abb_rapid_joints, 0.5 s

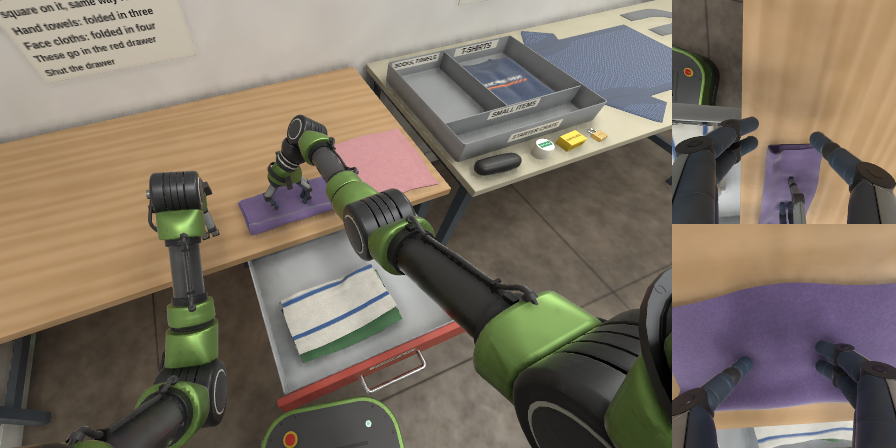R joints -15 54 32 40 -85 89, 711 19 821, 1 0 -100, 21 -98 0, 68, tips 0 -43 145, 12 42 147, -12 42 146. L joints -3 15 112 -13 -81 -166, 611 221 914, 14 3 -99, 96 24 14, 56, tips 0 37 146, 12 -36 147, -12 -36 146. Torso joints 557. Base. Head -10 55. Camera 105 -12 1552, 56 -10 -82, -17 -99 0
T_ROB_R: MoveAbsJ [-14.9,53.8,32.1,40.1,-84.7,89.1], vmax, fine, tool0;
T_ROB_R: g_MoveTo 67.9;
T_ROB_R: Set_thumb [0.0,-43.0,145.0];
T_ROB_R: Set_index [11.5,41.9,146.5];
T_ROB_R: Set_middle [-11.5,42.0,146.4];
T_ROB_L: MoveAbsJ [-3.2,15.3,112.3,-12.9,-80.8,-166.0], vmax, fine, tool0;
T_ROB_L: g_MoveTo 55.5;
T_ROB_L: Set_thumb [0.0,37.0,145.5];
T_ROB_L: Set_index [11.5,-35.6,146.9];
T_ROB_L: Set_middle [-11.5,-35.7,146.4];
Set_torso [557.0];
Set_base [0.0,0.0,0.0];
Set_head [-9.9,55.0];

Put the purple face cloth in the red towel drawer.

T_ROB_R: MoveAbsJ [-14.8,54.0,31.1,40.2,-84.1,88.6], vmax, fine, tool0;
T_ROB_R: g_MoveTo 25.3;
T_ROB_R: Set_thumb [0.0,-19.7,142.1];
T_ROB_R: Set_index [11.5,22.3,144.6];
T_ROB_R: Set_middle [-11.5,22.5,144.4];
T_ROB_L: MoveAbsJ [-3.2,15.3,112.2,-12.9,-80.8,-166.0], vmax, fine, tool0;
T_ROB_L: g_MoveTo 55.9;
T_ROB_L: Set_thumb [0.0,37.3,145.6];
T_ROB_L: Set_index [11.5,-36.0,147.0];
T_ROB_L: Set_middle [-11.5,-36.0,146.4];
Set_head [-9.9,55.1];
